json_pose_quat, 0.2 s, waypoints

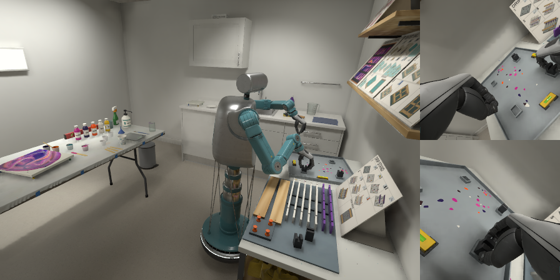R 475 -79 46, 0 3 -100, 98 -22 0, 27, tips 15 26 125, 21 68 126, 4 68 126. L 483 159 212, 0 0 -100, -95 32 0, 0, tips 14 -42 123, 21 -50 125, 4 -49 124. Base. Camera -107 -1458 738, -5 93 -36, 100 6 3
{"right": {"position": [0.475, -0.079, 0.046], "rotation": [0.009, -0.781, -0.624, -0.009], "gripper": 0.027, "thumb": [0.015, 0.026, 0.125], "index": [0.021, 0.068, 0.126], "middle": [0.004, 0.068, 0.126]}, "left": {"position": [0.483, 0.159, 0.212], "rotation": [0.001, 0.584, -0.812, 0.001], "gripper": 0.000, "thumb": [0.014, -0.042, 0.123], "index": [0.021, -0.050, 0.125], "middle": [0.004, -0.049, 0.124]}, "base": [0.000, 0.000, 0.000]}

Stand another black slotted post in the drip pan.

{"right": {"position": [0.475, -0.079, 0.045], "rotation": [0.010, -0.781, -0.624, -0.008], "gripper": 0.030, "thumb": [0.015, 0.024, 0.125], "index": [0.021, 0.070, 0.125], "middle": [0.004, 0.070, 0.126]}, "left": {"position": [0.483, 0.158, 0.212], "thumb": [0.016, -0.053, 0.119], "index": [0.020, -0.041, 0.121], "middle": [0.004, -0.046, 0.123]}}
